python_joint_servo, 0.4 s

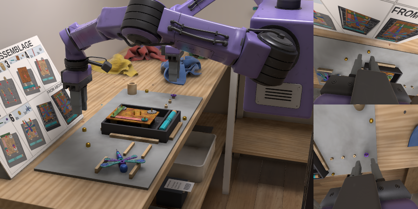R joints 137 54 35 123 -54 -77 70, 423 -246 92, 0 0 -100, 6 -100 0, 31. L joints 110 17 52 68 -34 -83 63, 608 131 88, -1 -1 -100, 2 -100 1, 24. Torso joints 684. Base. Camera 11 1278 597, 28 -89 -36, -95 -30 1
right.servo_j([2.387, 0.950, 0.603, 2.144, -0.938, -1.336, 1.230])
right.gripper.move(0.031)
left.servo_j([1.913, 0.302, 0.906, 1.181, -0.600, -1.448, 1.098])
left.gripper.move(0.024)
torso.move(0.684)
base.move(0.000, 0.000, 0.000)

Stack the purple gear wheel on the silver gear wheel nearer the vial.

right.servo_j([2.382, 0.963, 0.604, 2.143, -0.945, -1.345, 1.226])
left.servo_j([1.912, 0.301, 0.906, 1.181, -0.601, -1.446, 1.098])
